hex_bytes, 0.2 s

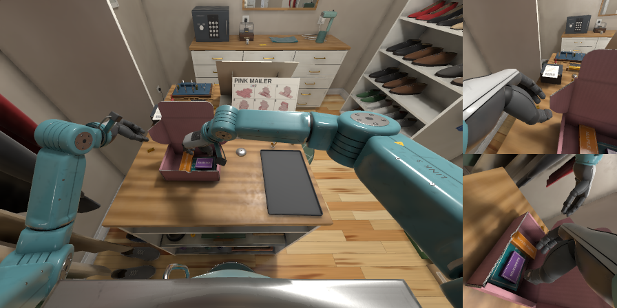R -115 431 369, 2 95 31, -98 -4 18, 51, tips 16 13 125, 21 79 126, 4 79 126. L -314 375 401, 46 81 38, 62 1 -78, 26, tips 16 -27 125, 21 -68 126, 4 -67 125. Base. Head 0 50. Camera 553, 0 77 64, 100 0 0

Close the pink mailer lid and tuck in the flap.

7FA81B6F881882F9C7AB180184C8008007988008007A6801800800800800800800B99800800800800800800800800800800800800800800
